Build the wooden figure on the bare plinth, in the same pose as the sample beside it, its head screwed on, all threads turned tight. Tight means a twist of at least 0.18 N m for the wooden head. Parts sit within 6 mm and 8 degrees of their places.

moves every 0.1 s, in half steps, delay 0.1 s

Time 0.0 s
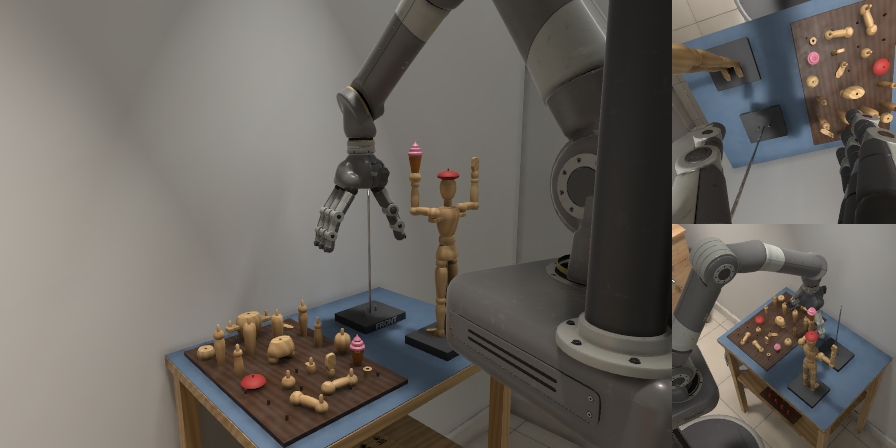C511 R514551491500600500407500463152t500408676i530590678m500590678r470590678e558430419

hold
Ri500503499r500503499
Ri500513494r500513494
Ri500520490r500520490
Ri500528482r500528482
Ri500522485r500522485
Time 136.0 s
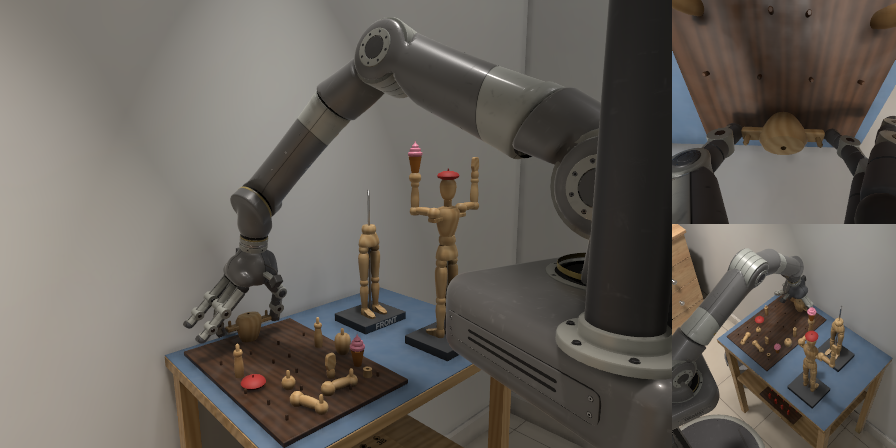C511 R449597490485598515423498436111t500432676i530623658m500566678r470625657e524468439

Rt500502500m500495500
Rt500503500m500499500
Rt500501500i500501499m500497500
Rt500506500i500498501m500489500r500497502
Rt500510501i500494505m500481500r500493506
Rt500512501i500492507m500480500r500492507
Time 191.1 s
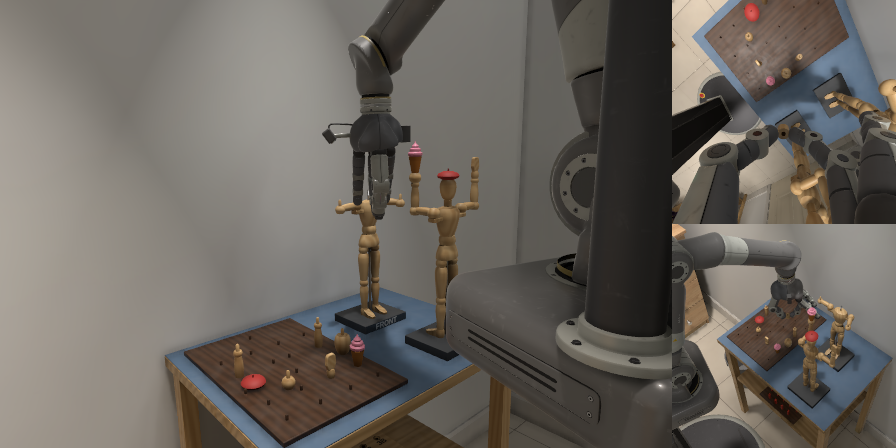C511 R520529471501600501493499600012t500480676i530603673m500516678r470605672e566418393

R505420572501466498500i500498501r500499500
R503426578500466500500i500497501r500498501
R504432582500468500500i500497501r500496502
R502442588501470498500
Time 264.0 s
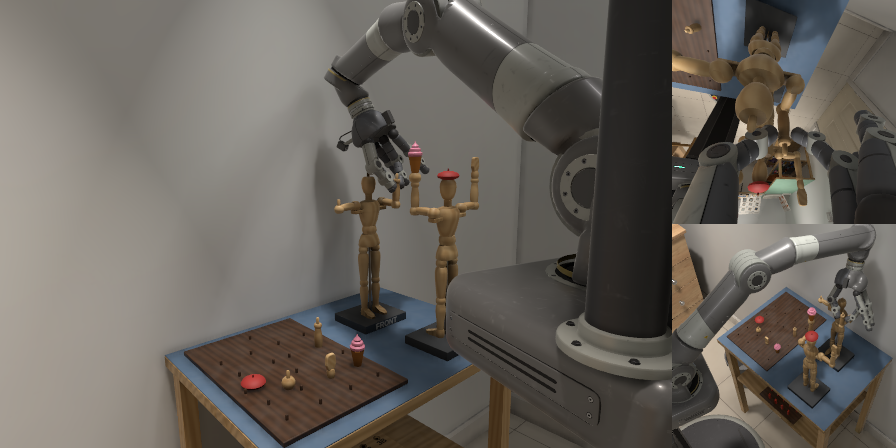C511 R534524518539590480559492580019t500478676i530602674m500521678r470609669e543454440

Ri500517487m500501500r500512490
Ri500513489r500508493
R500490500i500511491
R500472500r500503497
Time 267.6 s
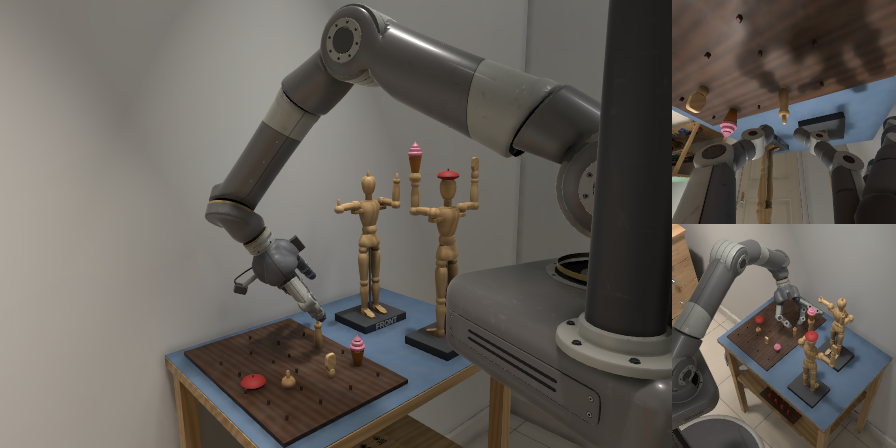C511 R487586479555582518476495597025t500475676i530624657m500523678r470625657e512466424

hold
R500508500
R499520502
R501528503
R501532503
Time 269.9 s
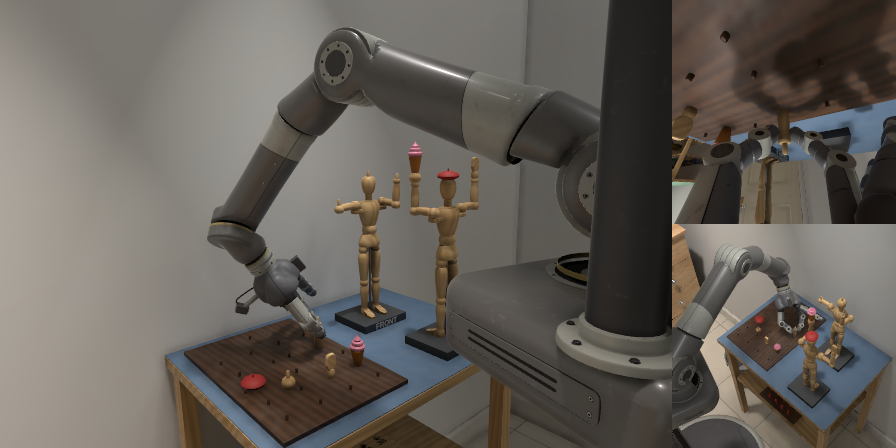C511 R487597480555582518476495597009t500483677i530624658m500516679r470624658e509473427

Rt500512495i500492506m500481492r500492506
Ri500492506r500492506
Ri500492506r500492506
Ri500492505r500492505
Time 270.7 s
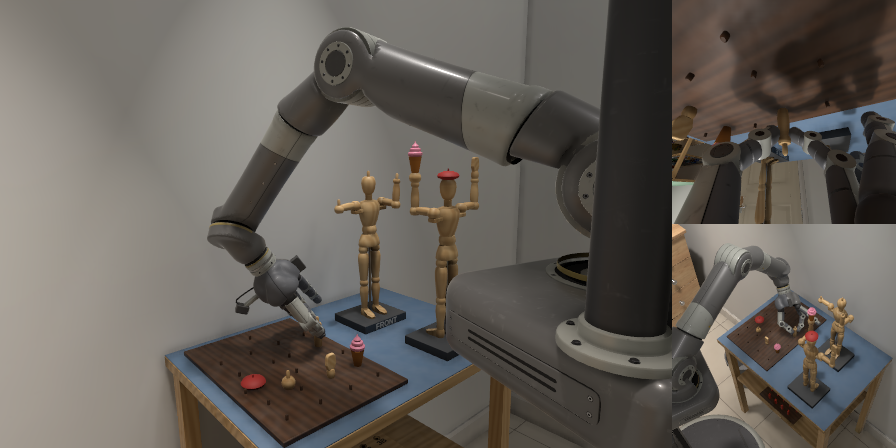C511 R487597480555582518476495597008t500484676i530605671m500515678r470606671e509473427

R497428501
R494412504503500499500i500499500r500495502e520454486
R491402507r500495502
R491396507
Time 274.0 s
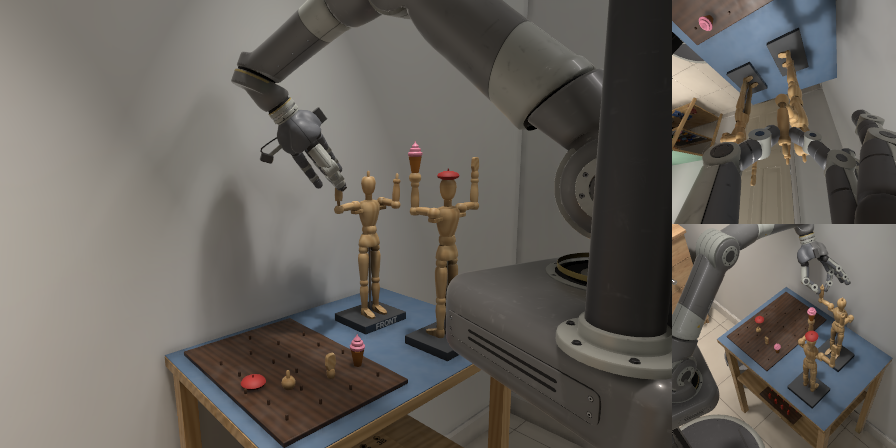C511 R500522504556580522475491596008t500484676i530597676m500515678r470594677e528444419

R500510500
R500506500
hold
hold
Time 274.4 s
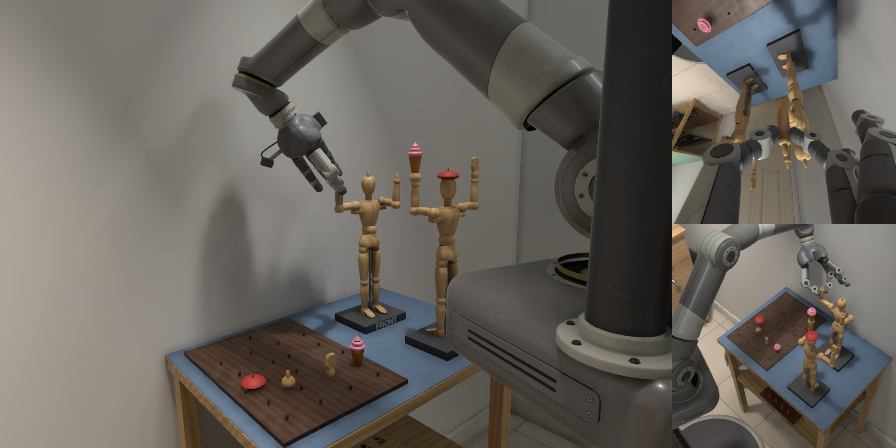C511 R500524504556580522475492596008t500484676i530597676m500515678r470594677e527445419

R499500504
R498500506
hold
R499500504
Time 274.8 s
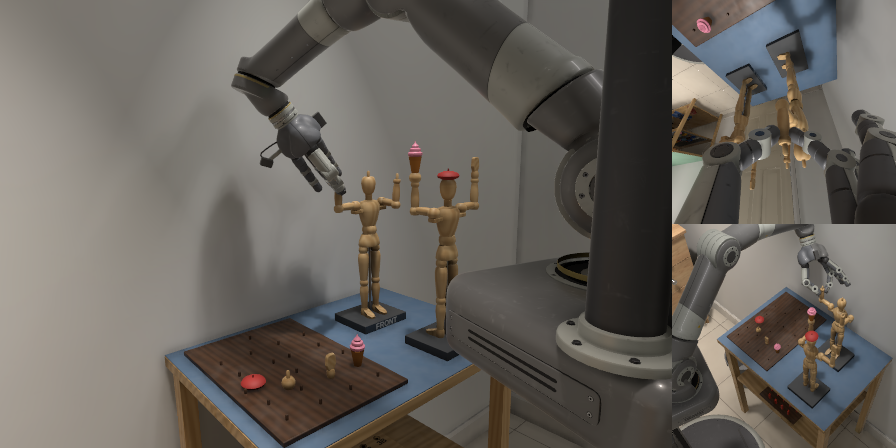C511 R500524504556580522475491596008t500484676i530597676m500515678r470594677e527445420

hold
hold
hold
Rt500508497i500499500m500485494
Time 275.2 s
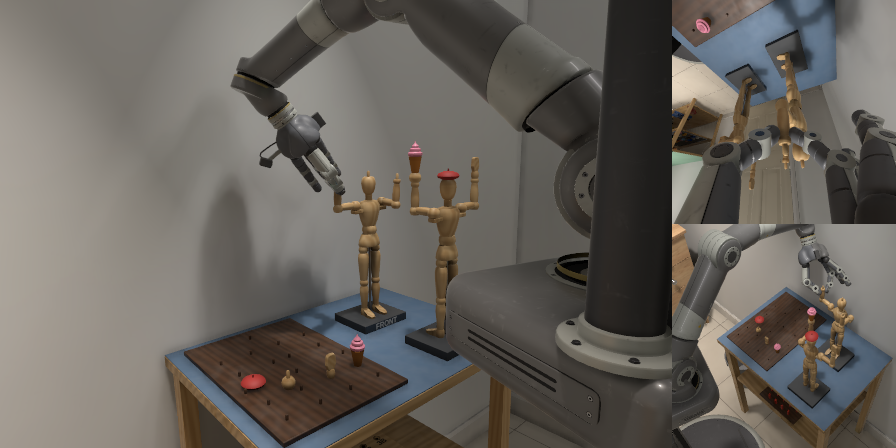C511 R499524505556580522475492596008t500484676i530597676m500515678r470594677e527446420

Rt500503499m500495498
Rt500499500i500501500m500501500
Rt500498500i500501500m500502500
Rt500497500m500503500
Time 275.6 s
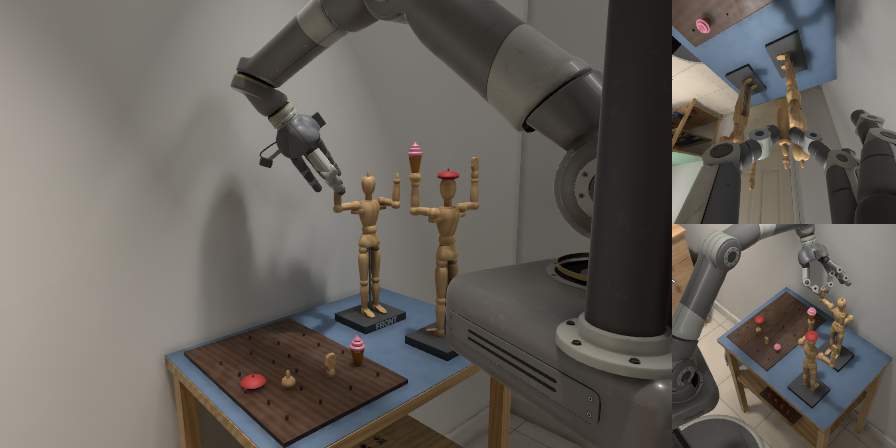C511 R499524505556580522475492596010t500483676i530596676m500516678r470594677e527446420

Rt500496500m500504500
Rt500492500i500513492m500507500r500515492
Rt500494500i500520487m500505500r500520489
Ri500520487r500524485
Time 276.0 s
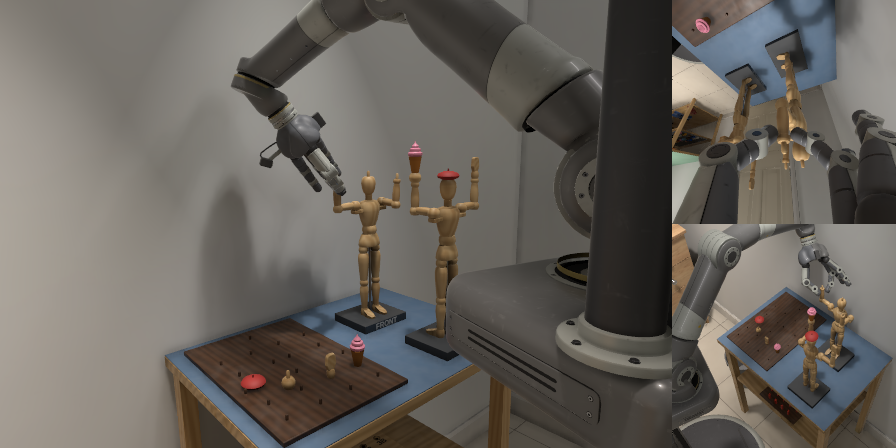C511 R499524505556580522475491596018t500479676i530599675m500520679r470596676e527446420

Ri500516489r500516489
R499500497i500510492r500511491
R486500491r500506494
R471500481i500503497r500504496
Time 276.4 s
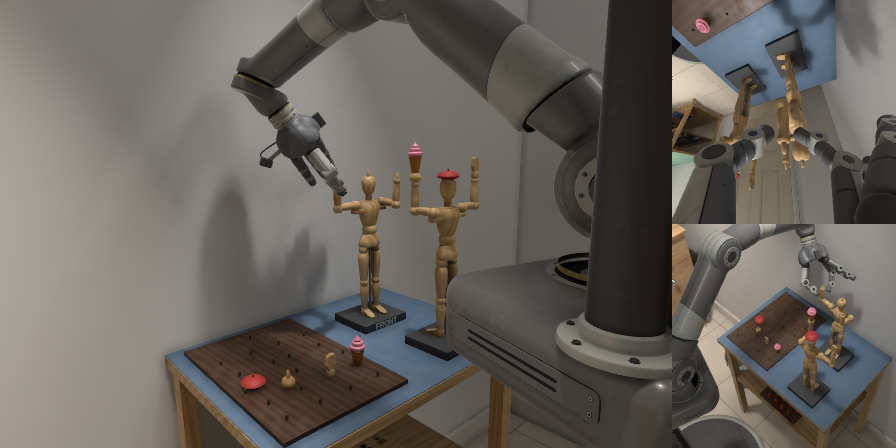C511 R499524505556580522475491596025t500475676i530621660m500523679r470620661e527446420

R453506470500498500500i500502498e482512496
R439512456r500502499e477514494
R433522444498496499500
R432528435
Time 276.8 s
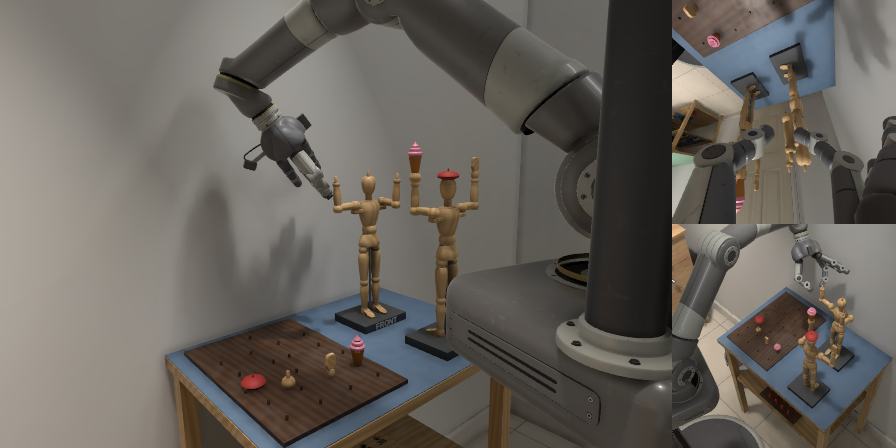C511 R488526497556580522474492596025t500475676i530624657m500523679r470625656e521449418

R438532424500496500500
R450536416499494502500
R465538410499494502500
R478540409499494502500
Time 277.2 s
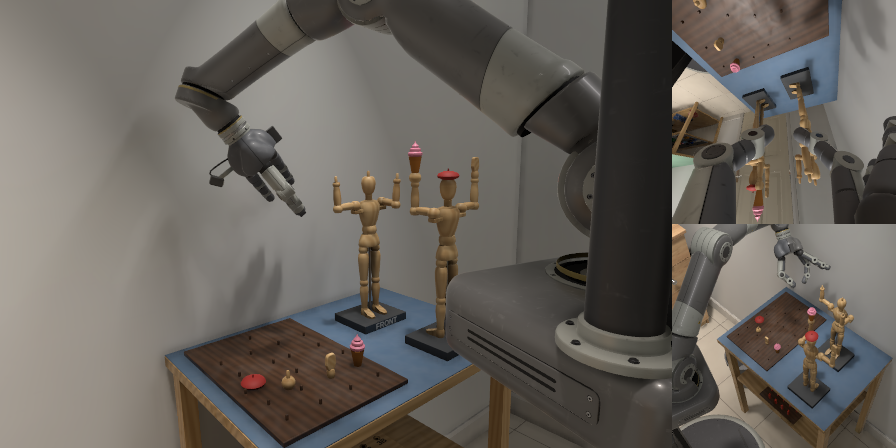C511 R476532482555580524470492595025t500475676i530624657m500523679r470625657e517449413

R486548410499494502500
R493554414497494501500
R497562420497494501500
R501570428500496500500
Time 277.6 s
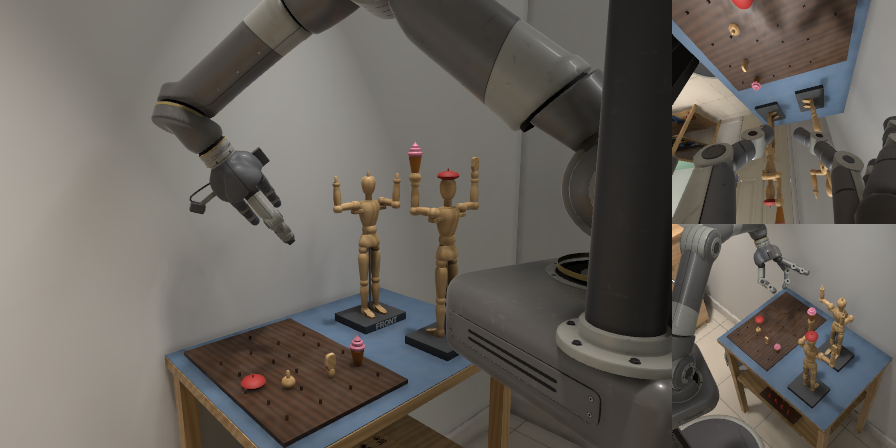C511 R473543462553581526466492594025t500475676i530624657m500523679r470625657e517445406

R501580434497496501500
R499586444497494501500
R500592453499494502500
R502594460499496502500
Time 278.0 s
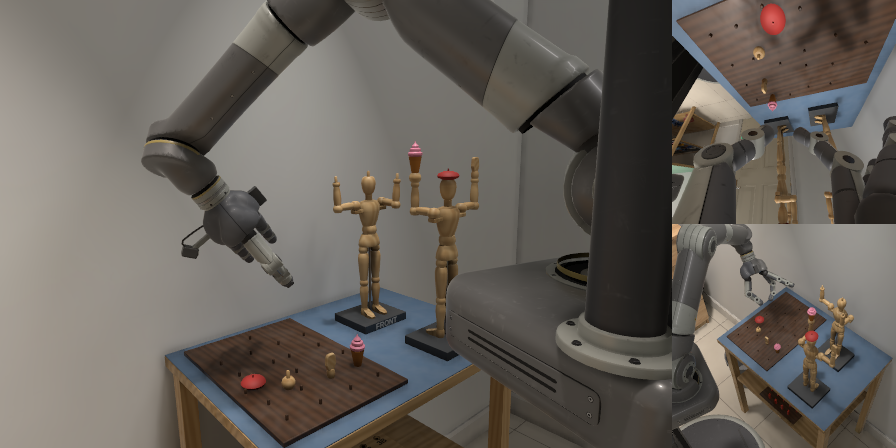C511 R473560448552581528462492592025t500475676i530624657m500523679r470625657e514447403

R503588469499496502500e474534512
R503580475499496502500
R505568481
R506556485497498501500
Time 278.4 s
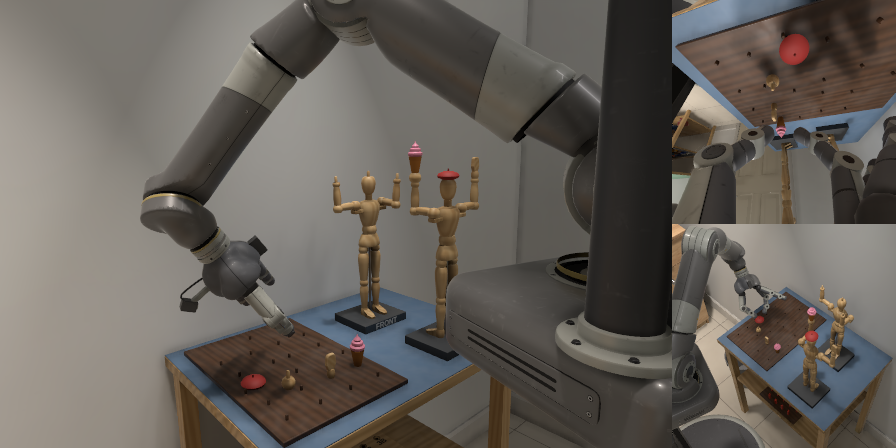C511 R473579441551581530459492591025t500475676i530624657m500523679r470625657e507455404

R506542489
R507532494
R506518496
R504508500
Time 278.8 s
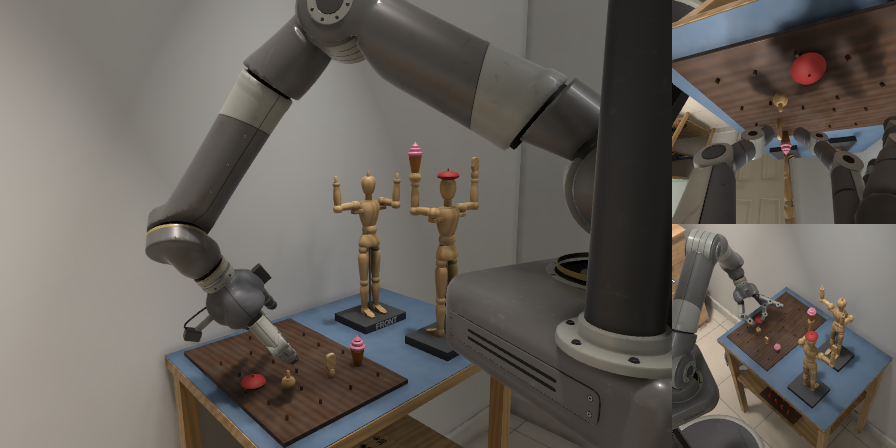C511 R474590438550581529458493591025t500475676i530624657m500523679r470625657e504460405

hold
R502500501
hold
hold
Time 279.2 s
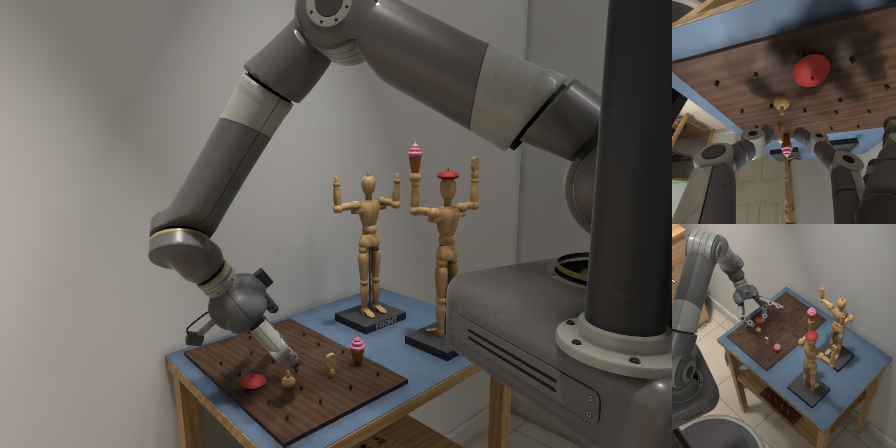C511 R475591438550581529458493591025t500475676i530624657m500523679r470625657e504460405

R500506500
R501514498
R501522498500498500500
R500524500
R500524500
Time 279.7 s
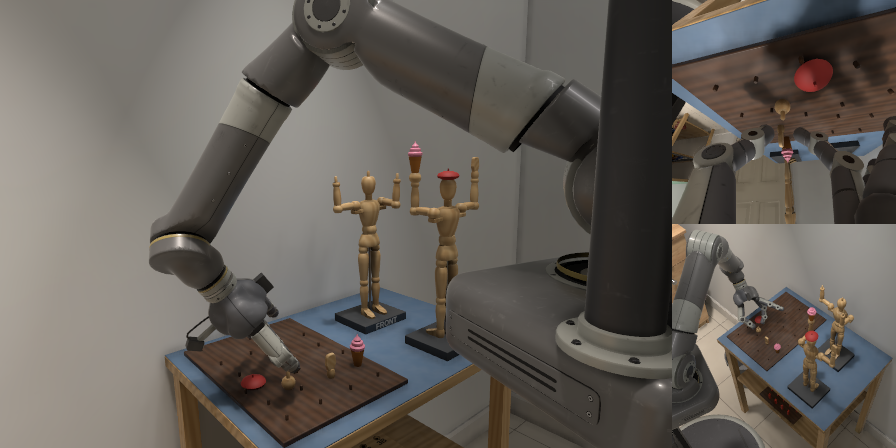C511 R475594438550581530458493590025t500475676i530624657m500523679r470625657e503462405

R500522500
R500516500
R500510500
R500506500
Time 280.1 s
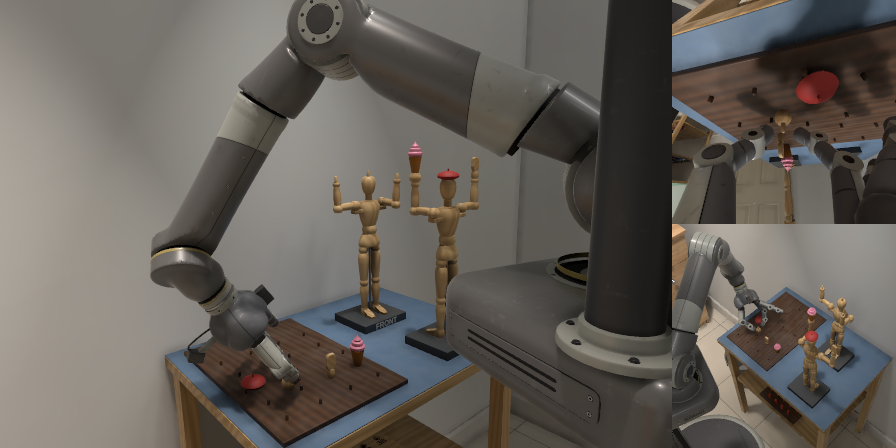C511 R475598438550581530458493590025t500475676i530624657m500523679r470625657e501465406

hold
hold
hold
R500500500t500505500m500494500
hold
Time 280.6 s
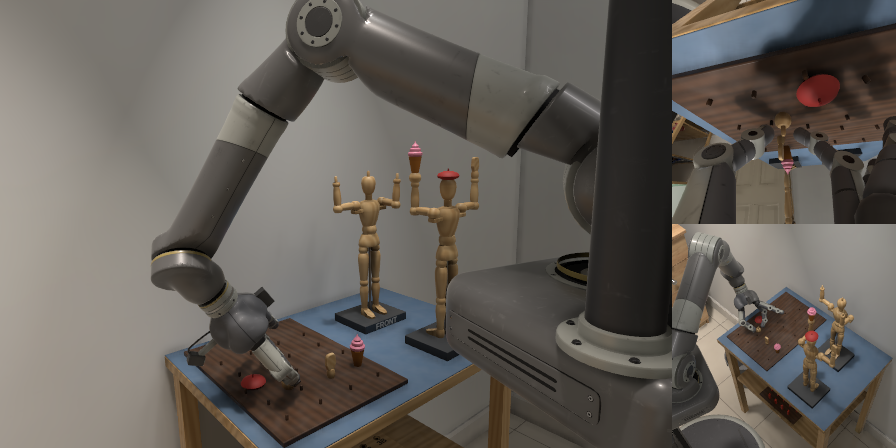C511 R475599438550581530458493590025t500475676i530624657m500523679r470625657e501465406

Rt500505500m500494500
Rt500505500m500494500
Rt500505500m500494500
Rt500505500m500494500
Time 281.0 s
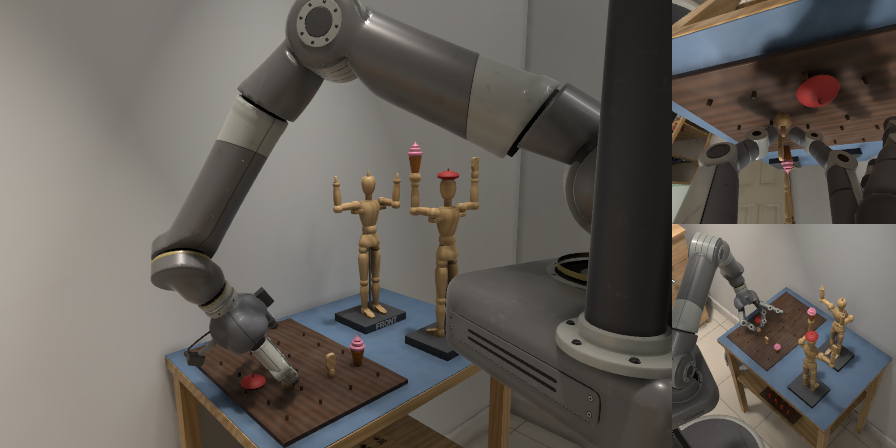C511 R475599438550581530458493590012t500480676i530624657m500516679r470625657e501465406

Rt500505500m500494499
Rt500505500m500494499
Rt500501500m500498499
Rt500504498i500498502m500493497r500499501
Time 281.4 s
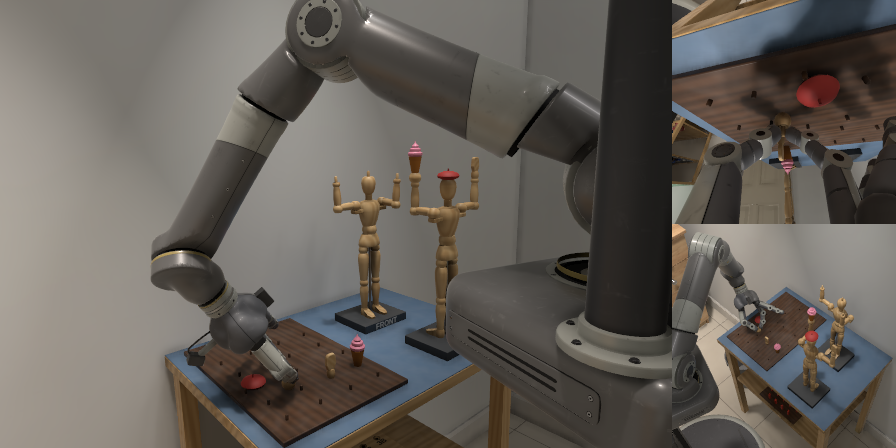C511 R475599438550581530458493590003t500485676i530624657m500511679r470625657e501465406

Rt500507496i500494505m500487494r500495504
Rt500509496i500493506m500484493r500491508
Ri500492506
Ri500492506r500492506
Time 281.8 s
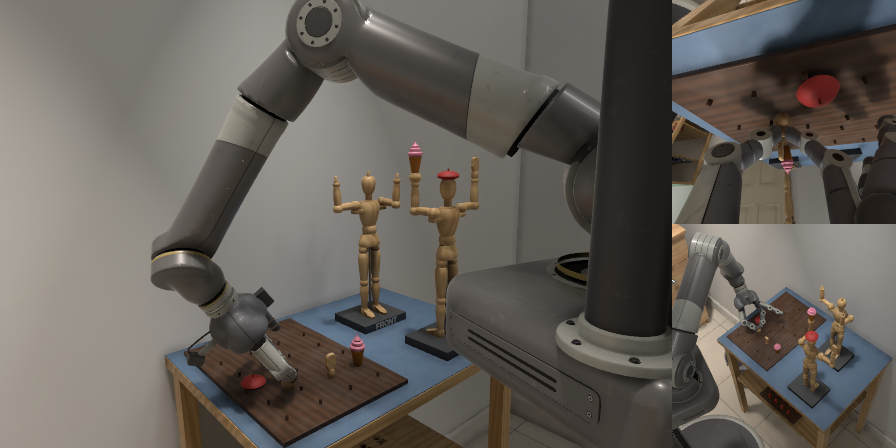C511 R475599438550581530458493590001t500485675i530619662m500510678r470619662e501465406

Ri500492506r500492506
Ri500492505r500492506
Ri500492505r500492505
Ri500492505r500495503
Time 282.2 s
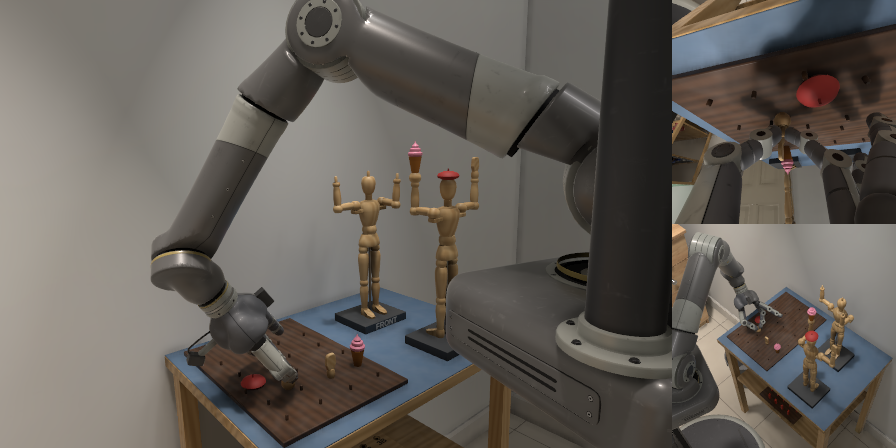C511 R475599438550581530458493590001t500485675i530609668m500510678r470610669e501465406

Ri500492505r500498501
R500490500i500492505r500497502
R500474500i500492504r500496502
R503450503
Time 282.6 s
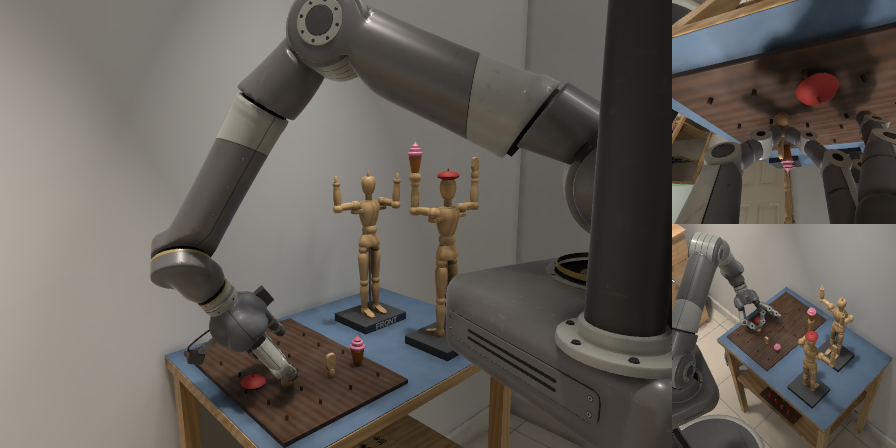C511 R475598438550581530458493590001t500485675i530600674m500510678r470605672e501465406

R507428509
R512410515i500497501r500497501
R515400518r500496502
R518396521
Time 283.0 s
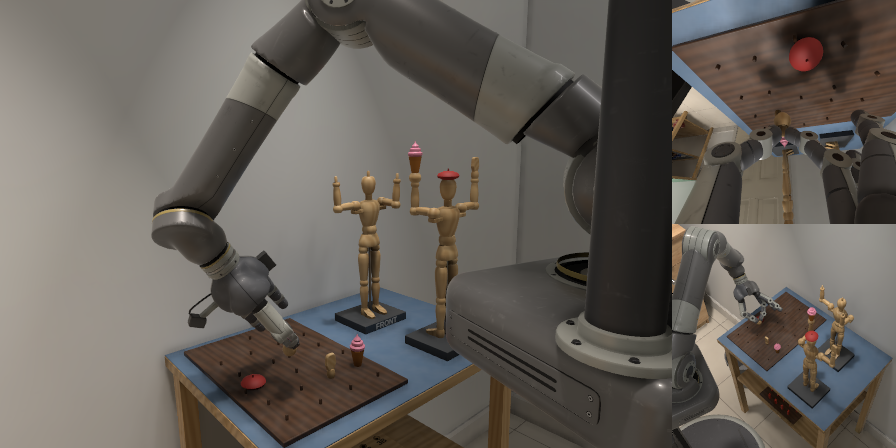C511 R476581440549582530457493590001t500485675i530595676m500510678r470600674e507455404

R520396527r500496502e553444494
R523398530
R524400532
R526402533503502499500
